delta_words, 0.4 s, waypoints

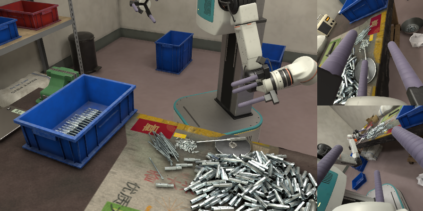R -58 432 1608, 26 7 -96, -96 -12 -27, 116. L 271 563 964, -94 35 -1, 11 32 94, 76. Camera 1378, -1 53 85, 100 2 0

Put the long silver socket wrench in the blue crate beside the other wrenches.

R right 0 L right 62 down 79 near 88 tipnear 8 cw 3 tipright 21 close 42
